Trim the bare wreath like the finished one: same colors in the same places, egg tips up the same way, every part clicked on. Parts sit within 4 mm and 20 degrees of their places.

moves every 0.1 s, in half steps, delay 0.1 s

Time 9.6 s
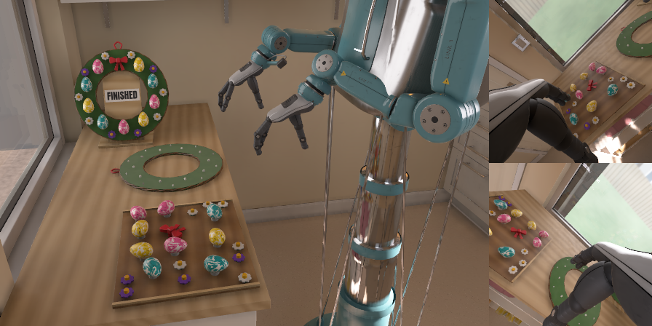C527 R496609559500600500401500485096t515488623i521606624m504606625e587563592 L521611488500600500599500515096t515512623i521394624m504394625e593573435

hold
R498498499 L499498494
R497496497 L500496487500498500500
R493486492 L499488463500494500500
R490474487 L497478431500488500500
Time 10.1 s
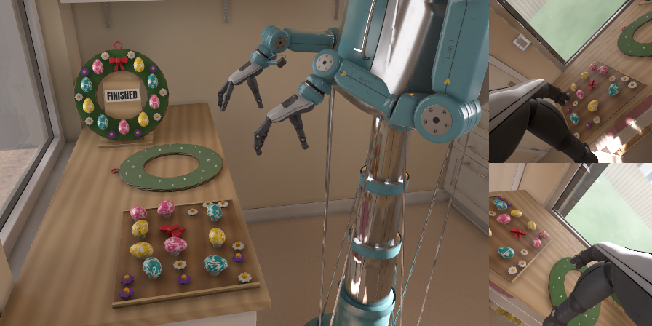C527 R495608559500600500401500485096t515488623i521606624m504606625e586563592 L521610484500600500599500516096t515512623i521394624m504394625e594573433

R487462481 L497470399500484500500
R482456478 L495464380500482500500e517490429
R482454475 L494460371500480500500e515484425
R479452475 L493458368500478500500e515480425
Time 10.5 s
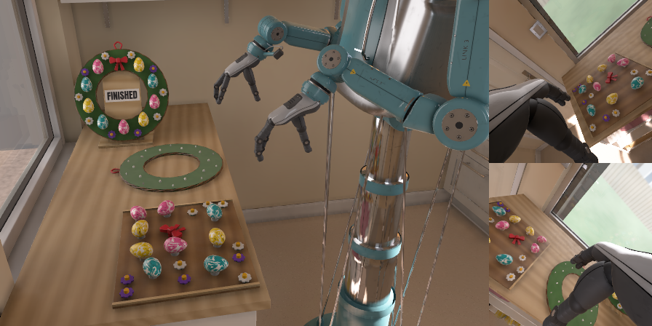C527 R492600554500600500401500485096t515488623i521606624m504606625e580565590 L520603461500600501596500529096t515512623i521394624m504394625e598570420

R480450476 L495458367498478499500
R480450476 L495460367498478499500
R480450476 L495460370498480499500
R480452476 L495458370499480502500
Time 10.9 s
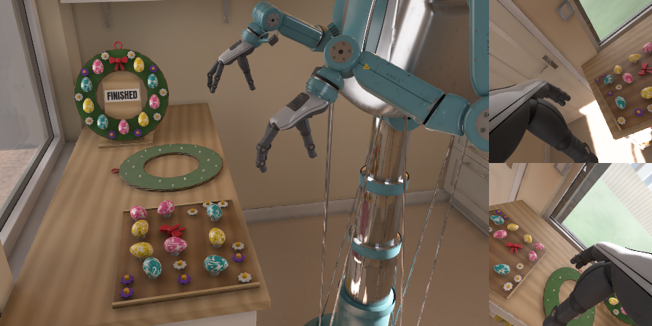C527 R488589549500600500401500485096t515488623i521606624m504606625e571566587 L519594434500600501590499543096t515512623i521394624m504394625e601565405

R479452475 L493458368499478502500e513460430
R480452474 L493460368498478499500
R480450476 L493458368498478499500
R480450476 L496458368500478500500
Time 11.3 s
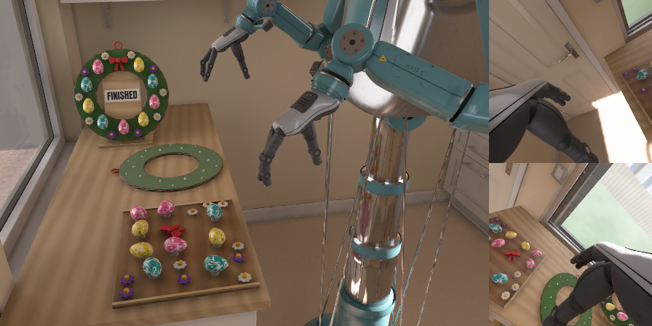C527 R484579544500600500401500485096t515488623i521606624m504606625e561566583 L518586406500600500583500556096t515512623i521394624m504394625e604557392

R480452476 L496458368500480500500
R480452476 L493458368497480500500
R479452475 L493460368497478500500
R479452475 L493460368500478500500e495462465
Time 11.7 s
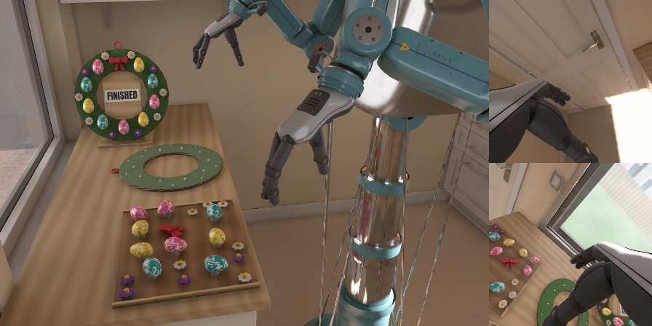C527 R480569539500600500401500485096t515488623i521606624m504606625e550564578 L518577379500600500573500568096t515512623i521394624m504394625e605549384

R480452476 L495458367500478500500
R480452476 L495458367497480500500
R482456478 L496462378497480500500
R482460481 L495466393499482502500
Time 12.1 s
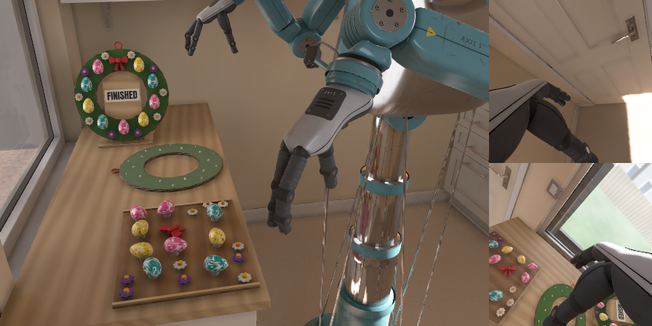C527 R476559534500600500401500485096t515488623i521606624m504606625e540560573 L517569352500600500563500578096t515512623i521394624m504394625e602542377

R489470486 L496474422500488500500
R493482492 L499484453498492499500
R497492497 L501494480
hold
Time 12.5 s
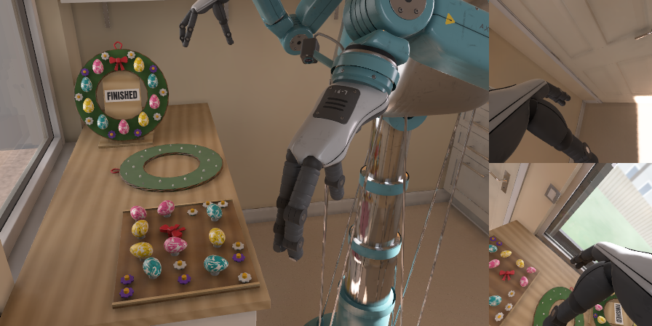C527 R474555532500600500401500485096t515488623i521606624m504606625e535558570 L516565340500600500557499582096t515512623i521394624m504394625e599538374

R500500500 L500500500
hold
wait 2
R500504500e498506499 L500504500e500506500
R500512500e498514499 L500512500e499516502
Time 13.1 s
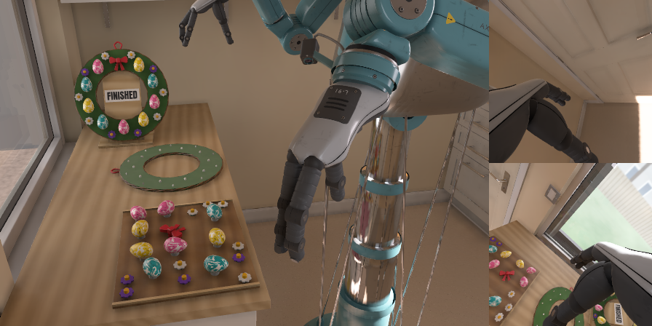C527 R474555532500600500401500485096t515488623i521606624m504606625e535558570 L516565340500600500557500582096t515512623i521394624m504394625e599538374

R500522500e498522499 L500522500e497528503
R500530500e498530499 L500528500e496538505
R500536500e498538499 L499536502e496546505
R500544500e501544498 L499544502e496552505
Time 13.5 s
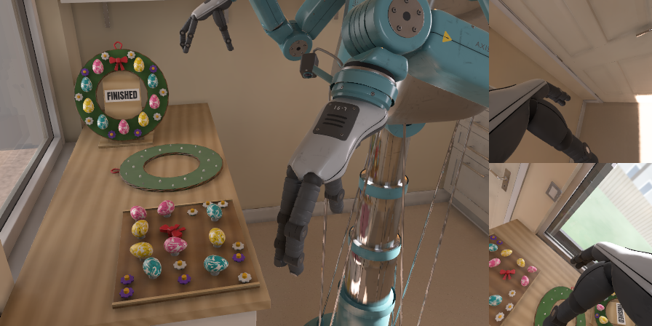C527 R474561532500600500401500485096t515488623i521606624m504606625e535565570 L516571340500600500557500582096t515512623i521394624m504394625e598546375

R500550500e503548500 L500552500e498554506
R500558500e507550501 L501558498e498558509
R500552500e504548501 L501552498e499554507
R500546500e500544500 L500544500e497548503
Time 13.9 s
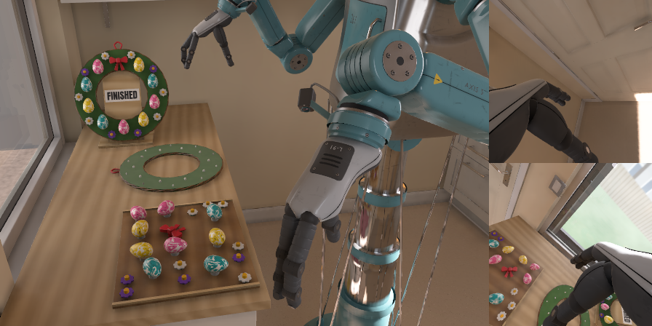C527 R474572532500600500401500485096t515488623i521606624m504606625e536575570 L516582340500600500557500582096t515512623i521394624m504394625e598557377

R500540500e496542499 L500540500e499546502
R500542500e497544500 L499544502e497548503
R500544500e498544499 L500546500e497548503
R500544500e498544499 L500542500e497546503
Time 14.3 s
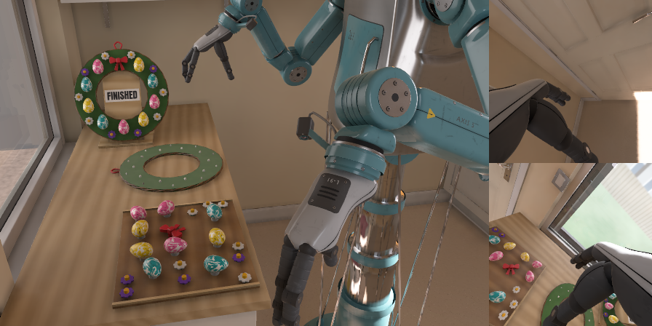C527 R474581532500600500401500485096t515488623i521606624m504606625e536584570 L516591340500600500557500582096t515512623i521394624m504394625e597567377

R500544500e498544499 L500542500e497548503
R500542500e496544499 L498542499e497548503
R500544500e497546500 L498546499e497548503
R500544500e496544499 L500544500e499548502
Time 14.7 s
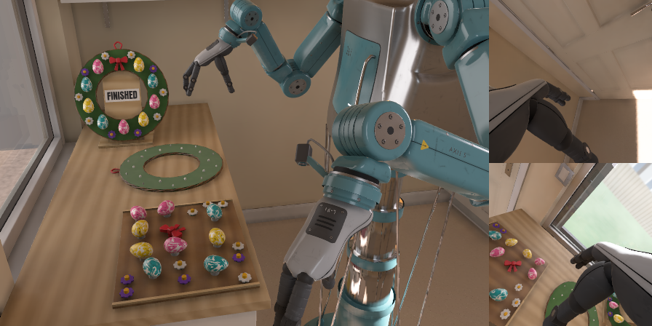C527 R474590532500600500401500485096t515488623i521606624m504606625e535593570 L516601340500600500557500582096t515512623i521394624m504394625e597577378

R500546500e498546499 L500544500e497548503
R500544500e497544497 L500544500e497548503
R500542500e494544498 L500542500e499546502
R500544500e494546498 L500544500e499548502
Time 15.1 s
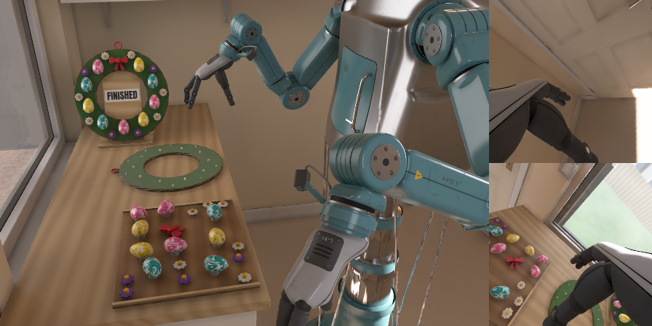C527 R474600532500600500401500485096t515488623i521606624m504606625e535603570 L516610340500600500557500582096t515512623i521394624m504394625e596587378

R500546500e496546499 L500546500e497550503
R500546500e496546499 L500546500e497550503
R500546500e496546499 L499546502e497550503
R500544500e494546498 L499546502e497550503
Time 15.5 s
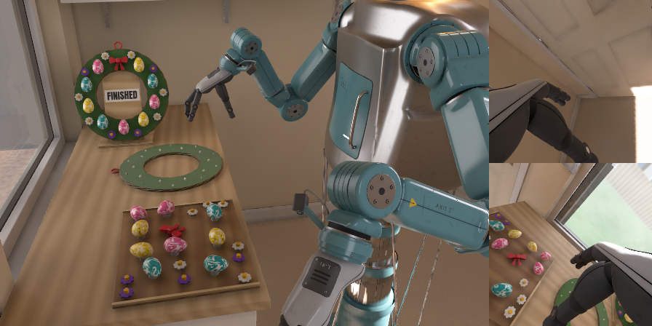C527 R474609532500600500401500485096t515488623i521606624m504606625e534613570 L516619340500600500557500582096t515512623i521394624m504394625e596597379

R500546500e496546499 L500546500e497550503
R500544500e494546498 L500542500e497548503
R500546500e496546499 L500546500e496550505
R500544500e494546498 L500544500e496550505
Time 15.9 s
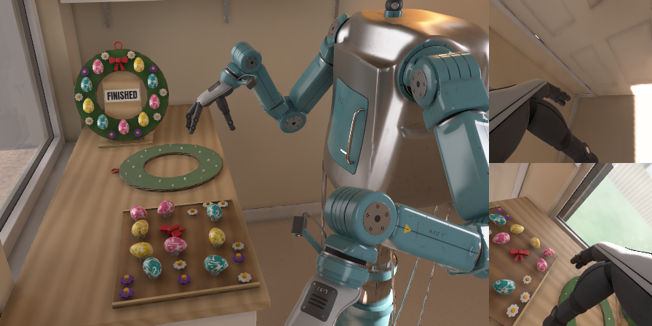C527 R474618532500600500401500485096t515488623i521606624m504606625e534623570 L516629340500600500557500582096t515512623i521394624m504394625e595608379

R500544500e494546498 L500542500e496550502
R500544500e494546498 L500544500e495550503
R500542500e493546499 L500544500e496550505
R500538500e490544497 L500538500e495548503
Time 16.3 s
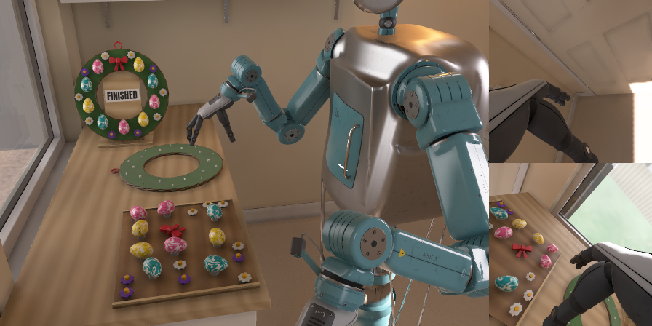C527 R474628532500600500401500485096t515488623i521606624m504606625e533633570 L516638340500600500557500582096t515512623i521394624m504394625e594618380

R500528500e483540496 L500528500e493544499
R500520500e486526499 L500520500e493532502
R500512500e493512502 L500510500e495520503
R500504500
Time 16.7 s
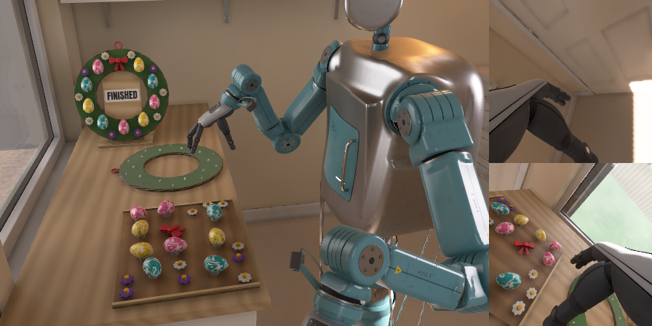C527 R474632532500600500401500485096t515488623i521606624m504606625e530639569 L516642340500600500557500582096t515512623i521394624m504394625e593625380

hold
hold
R500502500
hold
hold
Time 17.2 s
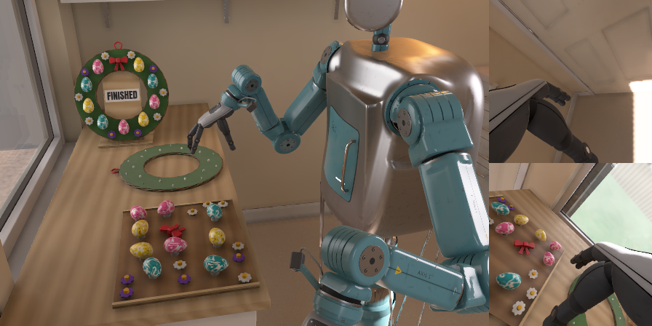C527 R474632532500600500401500485096t515488623i521606624m504606625e530639570 L516642340500600500557500582096t515512623i521394624m504394625e593625380

B501497496
B503491487
B506482476
B509474465
B512467455
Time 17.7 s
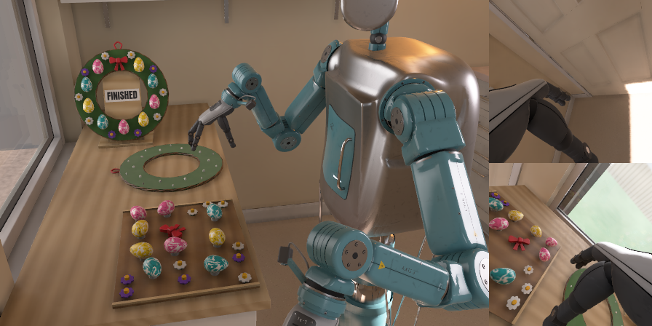C527 R474632542500600500400500490096t515488623i521606624m504606625e532639580 L506642349500600500561500579096t515512623i521394624m504394625e582625387

B514461446
B515455439
B515450433
B516446428
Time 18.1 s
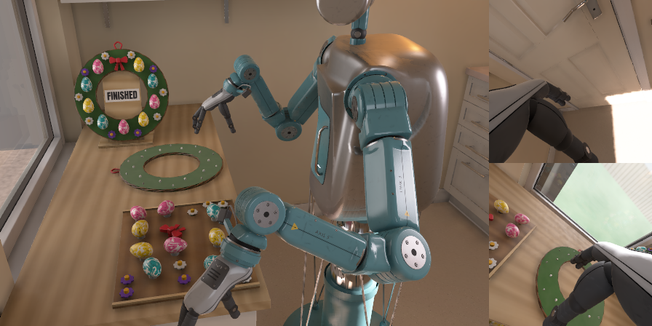C527 R475632579500600500400500507096t515488623i521606624m504606625e539639608 L474642383501600500574500568096t515512623i521394624m504394625e553625409

B517444424
B518442422
B518442421
B517443422
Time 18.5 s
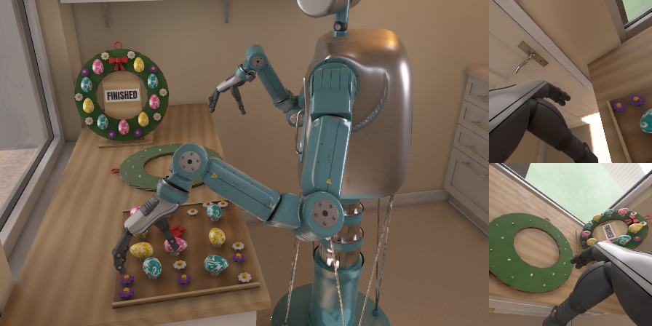C527 R487632627500600500405500530096t515488623i521606624m504606625e556639641 L440642437501600500587500549096t515512623i521394624m504394625e523625444

B516445425
B516448430
B515452435
L500500497502500501500 B514458442
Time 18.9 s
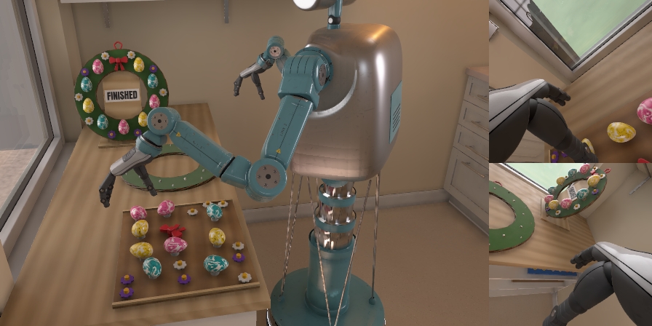C527 R509632670500600500414500550096t515488623i521606624m504606625e579639667 L421642495501600499596500528096t515512623i521394624m504394625e504625482

B512464450
B510471460
B507478470
B505486480
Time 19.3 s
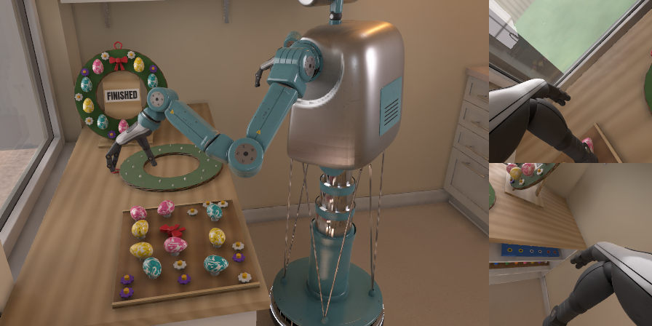C527 R527632695500600500422500562096t515488623i521606624m504606625e594639680 L416642533500600500599500514096t515512623i521394624m504394625e497625506

B503493491
hold
hold
hold
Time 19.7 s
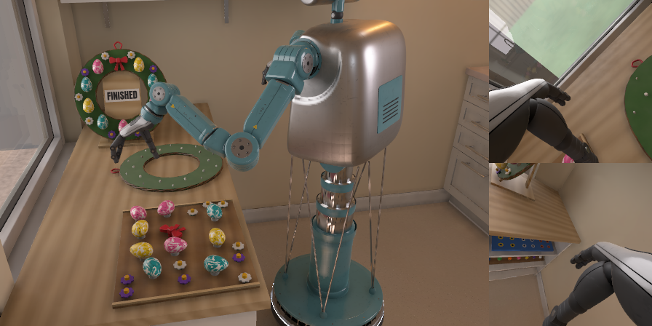C527 R531632698500600500423500564096t515488623i521606624m504606625e596639682 L415642540500600500599500512096t515512623i521394624m504394625e496626509

L502500501
hold
hold
hold
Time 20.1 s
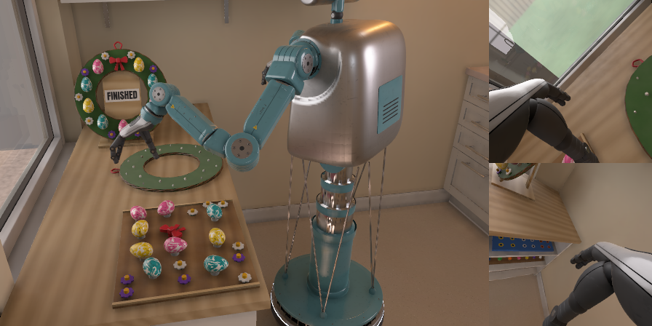C527 R531632698500600500423500564096t515488623i521606624m504606625e596639682 L415642540500600500599500512096t515512623i522395624m504394625e496626509

hold
Li501500500
Lm501500500
Li502500500m502500500
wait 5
Lt500496501i501507501m500504500
L504502498t500491501i501513501m500510500
L522510489500496500500t500488501i500514501m500512500
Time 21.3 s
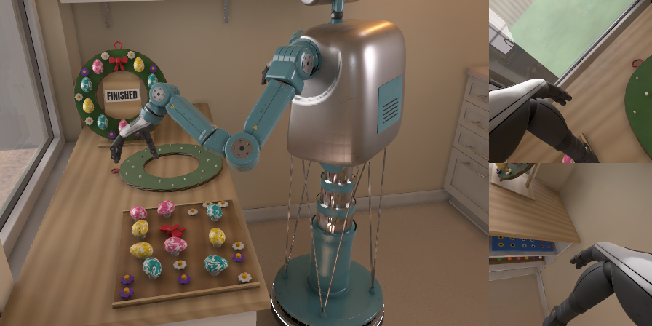C527 R531632698500600500423500564096t515488623i521606624m504606625e596639682 L416642539500600500599500512092t515508624i524402626m506398625e497626509

L540518479500492500500t500487500i500511500m500512500
L567530465500486500500t500488500i500511500m500512500
L589540454500482500500t500488500i500511500m500512500
L603548447498480499500t500487500i500511500m500512500
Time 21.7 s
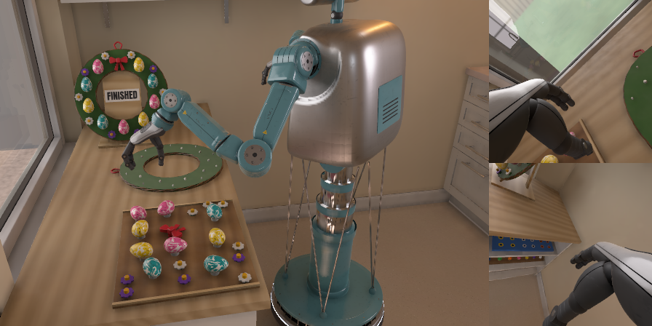C527 R531632698500600500423500564096t515488623i521606624m504606625e596639682 L429648533500600500598500521062t515492624i524417626m506414625e511632507

L607548445498480499500t500488500i500506500m500512500
L605548446500480500500t500491500i500505500m500505500
L600546450500480500500t500498500i500504500m500505500
L580540459498484499500t500502500i500501500m501500500
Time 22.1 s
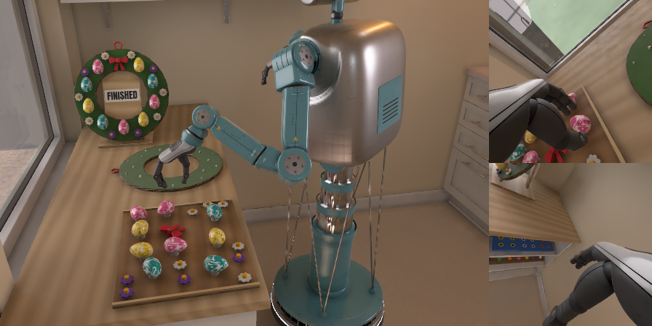C527 R531632698500600500423500564096t515488623i521606624m504606625e596639682 L450658522499600500594501534041t515481624i524425626m506424625e538636507

L555532470498488499500t500493499i500505499m500505499e572492504
L529526487t500498500i500501500m500502500
L511520496t500493499i500504499m500504499
L503512500t500502500i500499500m500499500
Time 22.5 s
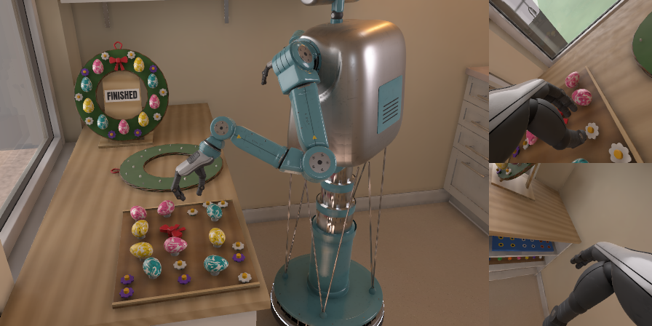C527 R531632698500600500423500564096t515488623i521606624m504606625e596639682 L458663518500600500592501539035t515478624i524428625m506428625e549635508

hold
hold
hold
hold
L499516502499500504500t500496500i500504500m500504500
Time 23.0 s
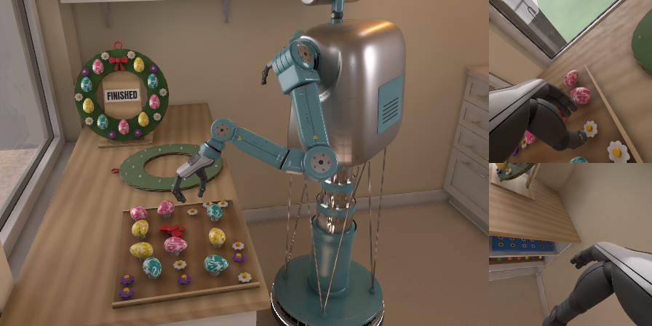C527 R531632698500600500423500564096t515488623i521606624m504606625e596639682 L458664518500600500592500539038t515480624i524427625m506426625e549635508

L499532502497500507500e522498505
L502542501496498512500t500496500i500504500m500504500e528488497
L503544500496498512500t500497500i500504500m500504500e526484490
L503538500t500497500i500504500m500504500e516488490
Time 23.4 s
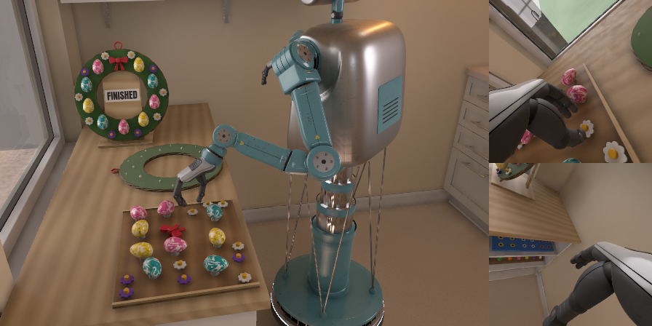C527 R531632698500600500423500564096t515488623i521606624m504606625e596639682 L458670518494600497591507540030t515476624i524431625m506431625e554633508

L500526500t500497500i500504500m500504500e504490488
Lt500497500i500504500m500504500
Lt500497500i500504500m500504500
Lt500496500i500504500m500504500
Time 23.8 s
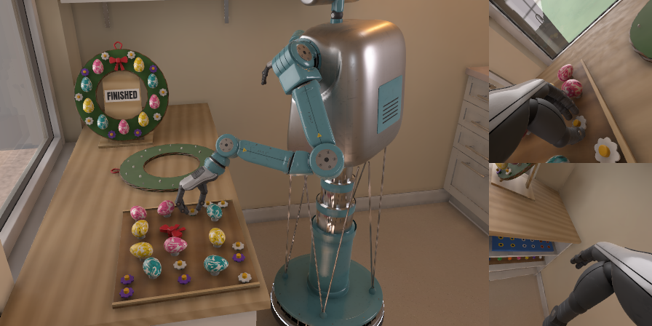C527 R531632698500600500423500564096t515488623i521606624m504606625e596639682 L458675518492600496591509540021t516472624i524436625m506436625e554632507

Li500504500m500504500
L500504500t499496500i500504500m500504500
L500506500t499496500i500505500m500504500
Li500505500m500504500
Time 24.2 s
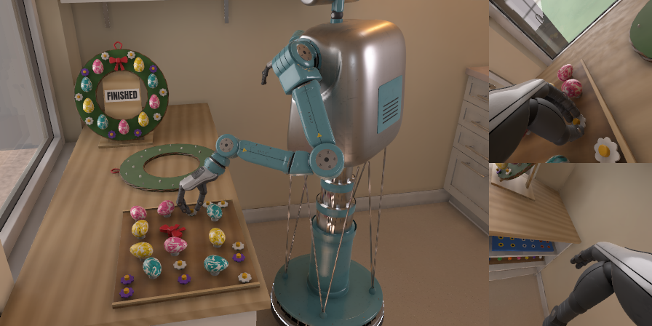C527 R531632698500600500423500564096t515488623i521606624m504606625e596639682 L458675518492600496591509540013t515468624i524441625m506441625e554632507

Lt500496500i500505500m500504500
Lt500495500i500505500m500499500
Lt500495500i500499500
Lt501497499i499501499m500502499
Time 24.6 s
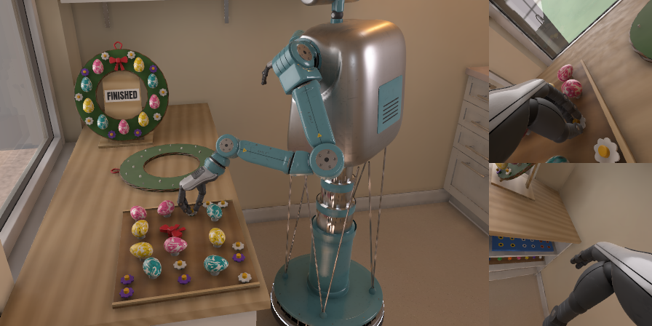C527 R531632698500600500423500564096t515488623i521606624m504606625e596639682 L458675518492600496591509540006t515466625i524446626m506443625e554632507

L501504498t501494498i499503499m500505499
L502490501i499504499
L501472506500502500500
L497448529500506500500t501494498i499504499m500504499e484504497
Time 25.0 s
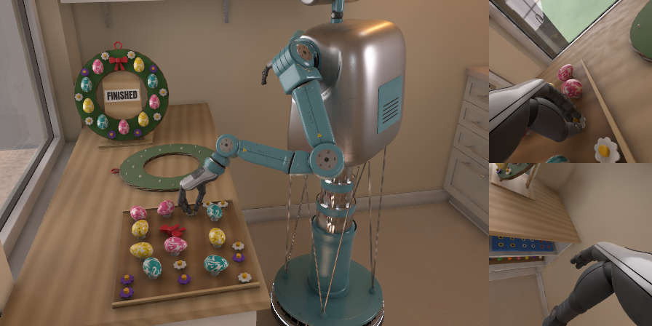C527 R531632698500600500423500564096t515488623i521606624m504606625e596639682 L458674519492600497591509540003t515464624i524446625m506444625e554632506

L494434555500512497500e465512502
L491436593501518496500t501494498e440522508
L490448623502524494500m500504498e418528516
L491470642502528494500e406534530
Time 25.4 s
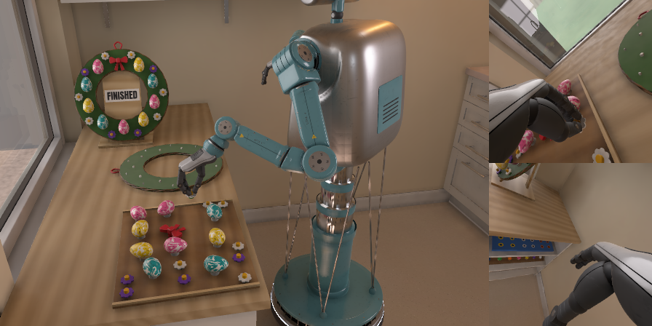C527 R531632698500600500423500564096t515488623i521606624m504606625e596639682 L457661533494600498595507531003t515463624i524447626m506445625e543636508

L488490648501528493500e404534546
L489500650501528493500e404532561
L489500650502530494500e409528573
L489500650502530494500
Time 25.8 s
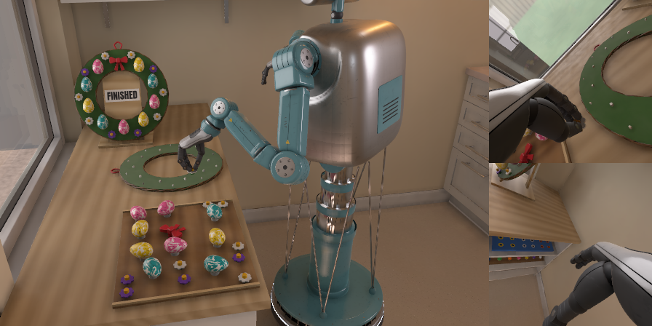C527 R531632698500600500423500564096t515488623i521606624m504606625e596639682 L454659564498600499599502511003t515464624i524447626m507445625e523643520

L489500650501530496500
L490500652501530498500
L490500652503530500500
L490500652503530500500
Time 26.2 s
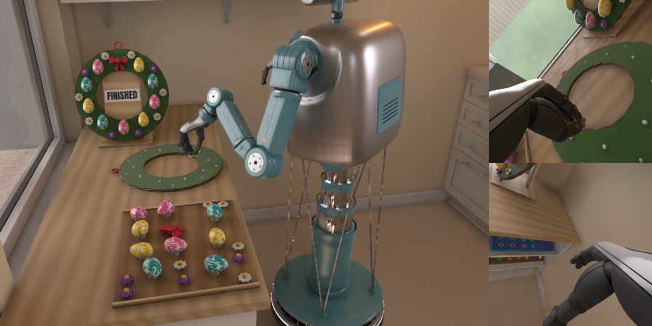C527 R531632698500600500423500564096t515488623i521606624m504606625e596639682 L452659595500600499599500490003t515464624i524447626m507445625e508645540

L490500652503530500500
L490500649503528500500
L492504640503528500500e459476588
L494516611503522500500e463474558
